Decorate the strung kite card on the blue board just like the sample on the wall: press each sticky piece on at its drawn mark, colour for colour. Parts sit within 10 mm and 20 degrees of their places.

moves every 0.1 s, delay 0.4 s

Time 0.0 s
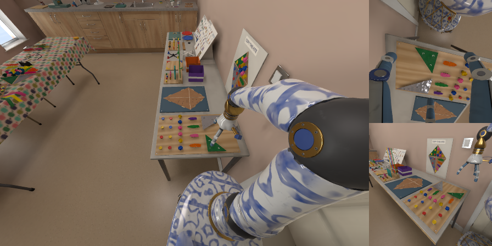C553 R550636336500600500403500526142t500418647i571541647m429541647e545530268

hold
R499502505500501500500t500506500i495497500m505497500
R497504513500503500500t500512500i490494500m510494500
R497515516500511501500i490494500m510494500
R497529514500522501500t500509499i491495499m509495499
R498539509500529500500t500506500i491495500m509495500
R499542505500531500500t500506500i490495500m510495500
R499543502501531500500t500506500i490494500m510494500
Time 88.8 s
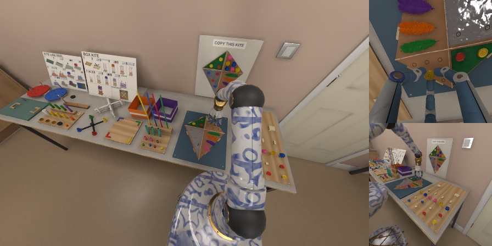C553 R551676388500600499444501583020t500481646i514508647m484509646e546565322

R497515504t500499500i501500500m499500500
R500507500t500498500i501500500m499501500
Rt500498500i501501500m498501500
Rt500498500i502501500
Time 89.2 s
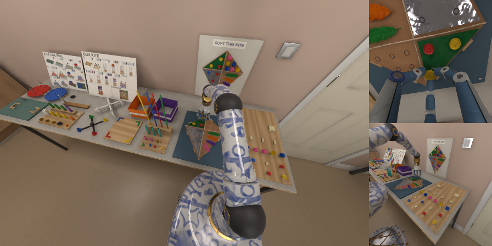C553 R537682401501600499444501583020t500481646i514508647m484509647e538580330

Rt500497500i503502500m497502500
Rt500498500i505503500
R500500500
R501498500
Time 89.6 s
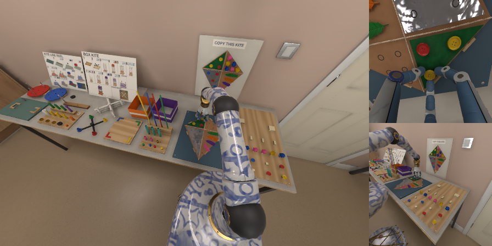C553 R536686402500600500444500583024t500479647i516509647m482510647e538583331

R502493500
R507492500
R514496501
R516500501
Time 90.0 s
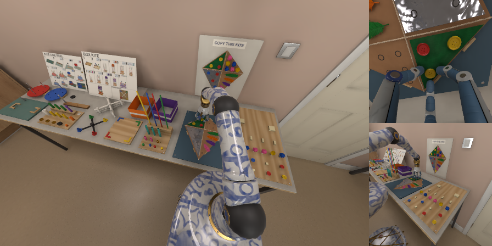C553 R536686402500600500444500583030t500477647i520512647m480511647e538583331

R510503500
R504504500
R501505500
hold
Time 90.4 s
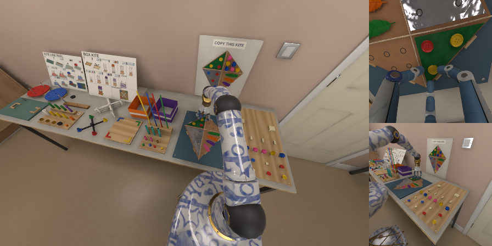C553 R539684402500600500444500583032t500477647i521512647m479512647e540582331

R501502500
hold
hold
R500502500
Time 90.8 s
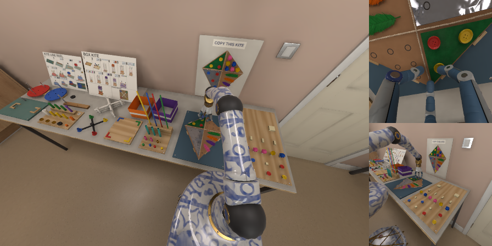C553 R542685403500600500444500583032t500477647i521512647m479512647e541583331

R501498498t500496500i503501500m497502500
R504489496i503502500
R510480488t500497500
R518475477i501501500
R527478466
R535487458
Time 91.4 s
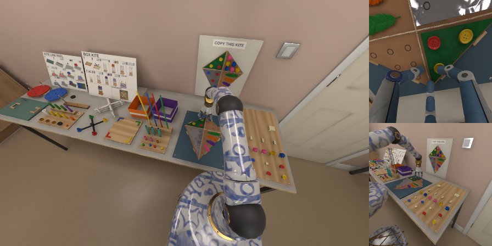C553 R542685402500600500444500583033t500476647i521512647m479512647e542582331

R538494454
R539498452
R539499451
R540500451
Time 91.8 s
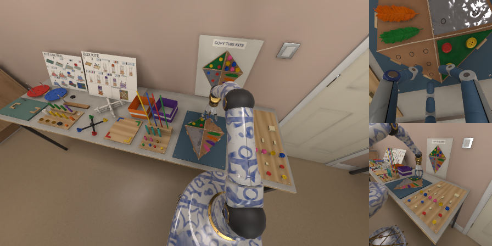C553 R550676393500600501444499583038t500473647i524514647m476514647e545569325

R540500452
R539500452
R540500452
R540500452e517488478
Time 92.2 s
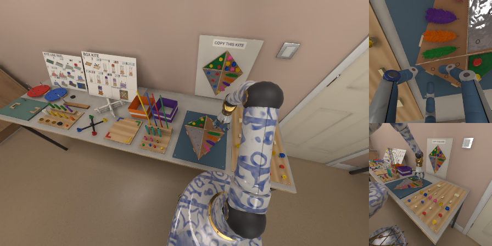C553 R566674372500600501444499583039t500473647i524514647m476514647e554556314

R540500452
R539499452
R539499452
R539500452
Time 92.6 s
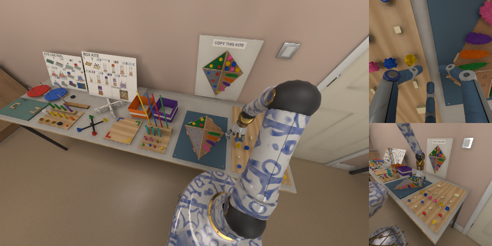C553 R583675351500600501444499583039t500473647i524514647m476514647e564549304

R540500452
R540500452
R537502455
R532507461500500499500
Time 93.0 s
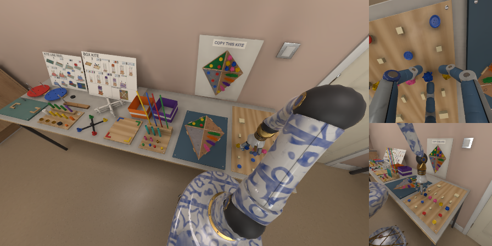C553 R600674330500600500444499583039t500473647i524514647m476514647e573545293

R524510471
R515511482
R507508491
R503504497
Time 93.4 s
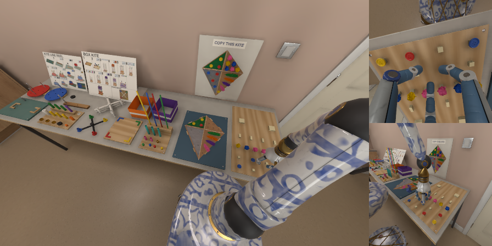C553 R617675310500600500444499583039t500473647i524514647m476514647e582544283

hold
hold
R500508499
R500516499
